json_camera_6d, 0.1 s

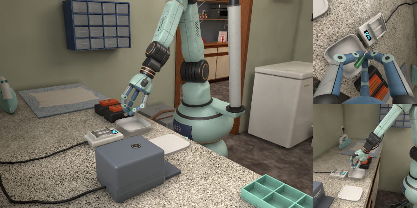R -109 25 970, -46 89 -5, -84 -41 35, 9, tips 0 -14 146, 8 4 143, -13 7 146. Camera 399, 0 -95 -30
{"arm": {"position": [-0.109, 0.025, 0.970], "rotation": [-0.292, -0.207, -0.934, -0.841, -0.409, 0.354], "gripper": 0.009, "thumb": [0.000, -0.014, 0.146], "index": [0.008, 0.004, 0.143], "middle": [-0.013, 0.007, 0.146]}}

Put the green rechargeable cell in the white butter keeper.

{"arm": {"position": [-0.101, 0.038, 0.983], "rotation": [-0.309, -0.188, -0.932, -0.843, -0.399, 0.360], "gripper": 0.000, "thumb": [0.000, -0.007, 0.142], "index": [0.006, 0.003, 0.142], "middle": [-0.005, -0.002, 0.141]}}
